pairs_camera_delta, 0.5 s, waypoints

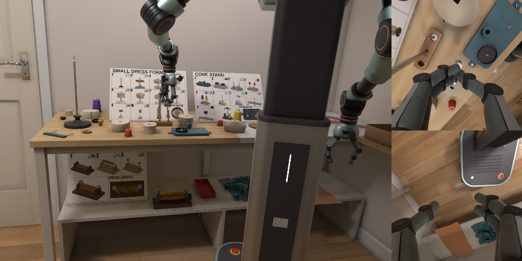R 566 113 1139, -6 96 27, -99 -9 13, 59, tips 0 -39 145, 12 38 146, -12 38 146. L -131 -130 1398, -5 96 26, 67 23 -70, 0, tips 0 6 144, 12 -2 144, -12 -8 146. Base. Camera 1151, 6 -96 -27

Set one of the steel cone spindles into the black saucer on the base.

R: position x=+0 y=+0 z=+0 grip=+1 thumb thumb_x=+0 thumb_y=+0 thumb_z=+0 index index_x=+0 index_y=+0 index_z=+0 middle middle_x=+0 middle_y=+0 middle_z=+0 | L: position x=+24 y=+8 z=-8 rotation rx=+2.2 ry=-35.7 rz=-9.7 grip=+1 thumb thumb_x=+0 thumb_y=-7 thumb_z=-4 index index_x=+0 index_y=+2 index_z=-1 middle middle_x=+0 middle_y=+10 middle_z=-4 | base forward=+0 left=+0 turn_left=+0.0
